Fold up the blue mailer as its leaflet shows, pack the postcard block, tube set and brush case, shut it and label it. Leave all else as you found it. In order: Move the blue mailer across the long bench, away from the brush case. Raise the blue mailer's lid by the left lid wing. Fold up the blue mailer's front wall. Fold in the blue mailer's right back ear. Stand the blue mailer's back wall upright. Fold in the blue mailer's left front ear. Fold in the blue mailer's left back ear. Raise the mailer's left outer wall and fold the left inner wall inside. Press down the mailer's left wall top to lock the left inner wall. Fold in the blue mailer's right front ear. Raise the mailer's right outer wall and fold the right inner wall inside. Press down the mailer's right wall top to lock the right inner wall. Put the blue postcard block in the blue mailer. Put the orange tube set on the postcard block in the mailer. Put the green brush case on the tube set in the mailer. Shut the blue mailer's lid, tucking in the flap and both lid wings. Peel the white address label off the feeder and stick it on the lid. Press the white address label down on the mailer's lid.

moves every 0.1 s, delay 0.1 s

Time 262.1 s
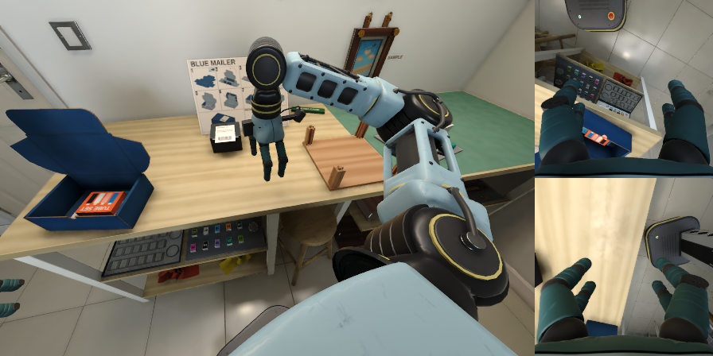C547 R497580335500600500536500407084t519450631i519550632m481550632r481450631e569548329 L391580249508599506420510441112t519566631i519434631m481434631r481566631e382553175 E464547

R499499498 B498495504
B497495504
B493489509
B489479516
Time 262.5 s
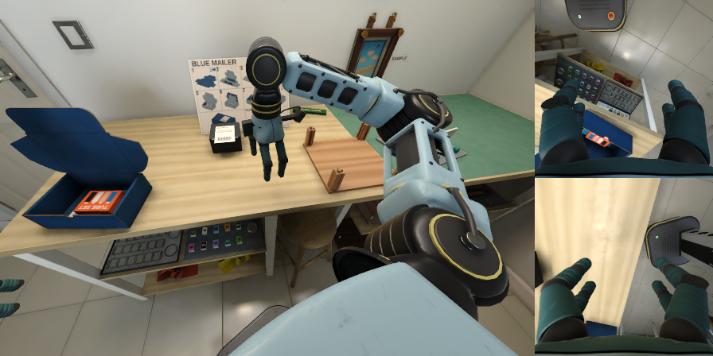C547 R497580334500600500536500407084t519450631i519550632m481550632r481450631e570548328 L391580249509599506420511441112t519566631i519434631m481434631r481566631e383553175 E464547

B484471523
B481464528
B477457533
B475451537
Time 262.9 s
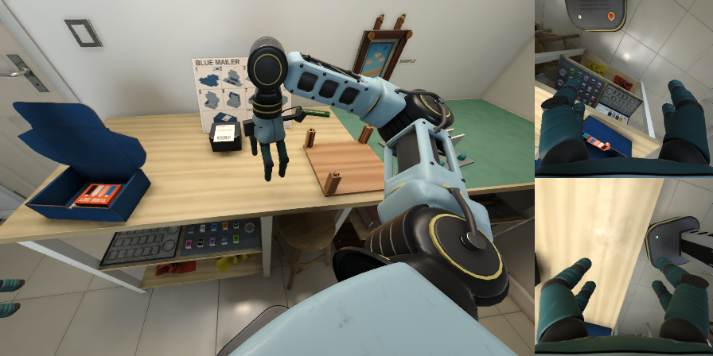C547 R497580334500600500536500407084t519450631i519550632m481550632r481450631e570548328 L392580249508599506420510441112t519566631i519434631m481434631r481566631e383553175 E464547

B472447541
B471443544
B469439547
B468437548
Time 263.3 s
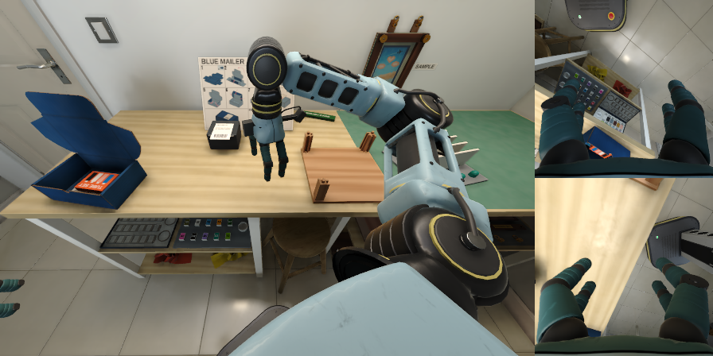C547 R497580334500600500536500407084t519450631i519550632m481550632r481450631e570548329 L391580249509599506420511441112t519566631i519434631m481434631r481566631e383553175 E464547

B467437549
B468437549
B469438548
B469440546
